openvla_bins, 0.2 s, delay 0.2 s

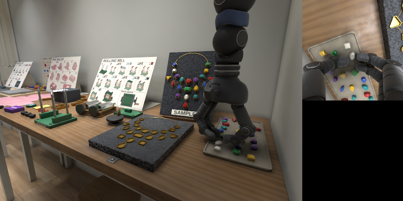R 195 109 445, 1 97 22, -58 -17 79, 19, tips 0 -22 158, 15 20 160, -15 20 160. Base. Camera 228, -1 -97 -23

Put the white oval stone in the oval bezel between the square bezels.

128 130 128 128 128 128 31 128 128 128 128 128 128 128 128 128 128 128 128
